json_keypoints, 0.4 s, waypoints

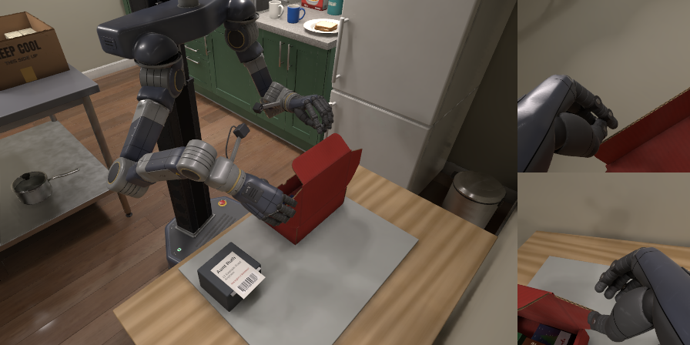R 546 -337 1035, 17 65 -74, 97 -26 0, 24, tips 15 27 125, 21 66 126, 4 66 126, -12 67 122, -27 69 110. L 527 -87 1088, 79 -40 -47, -42 21 -88, 0, tips 14 -56 115, 24 -51 125, 3 -46 123, -12 -51 122, -27 -53 109. Base. Camera 793 -863 1618, -39 65 -65, 86 51 -1
{"right": {"points": [525.7, -414.8, 1124.2, 524.5, -331.2, 1035.4, 567.4, -342.6, 1035.2], "thumb": [14.9, 26.8, 124.6], "index": [21.4, 66.4, 125.5], "middle": [4.1, 66.1, 125.7], "ring": [-12.4, 67.4, 122.0], "little": [-27.4, 68.8, 109.6]}, "left": {"points": [432.8, -39.2, 1144.7, 522.8, -85.3, 1079.4, 531.3, -89.5, 1097.0], "thumb": [14.3, -56.5, 115.2], "index": [23.9, -51.5, 125.5], "middle": [3.5, -46.4, 122.8], "ring": [-12.3, -50.8, 121.6], "little": [-27.3, -52.9, 109.5]}, "base": [0.0, 0.0, 0.000]}

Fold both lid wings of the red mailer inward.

{"right": {"points": [526.1, -414.7, 1124.2, 525.1, -331.1, 1035.4, 567.6, -342.3, 1035.2], "thumb": [14.8, 26.9, 124.6], "index": [21.5, 66.4, 125.6], "middle": [4.1, 66.4, 125.4], "ring": [-12.5, 67.3, 122.1], "little": [-27.4, 68.6, 109.5]}, "left": {"points": [440.2, -33.5, 1148.9, 525.5, -79.8, 1077.3, 536.9, -85.1, 1098.5], "thumb": [10.3, -35.6, 119.9], "index": [26.2, -61.9, 127.9], "middle": [2.5, -57.3, 125.8], "ring": [-13.3, -57.8, 121.6], "little": [-27.3, -58.9, 109.4]}, "base": [0.0, -0.1, 0.000]}
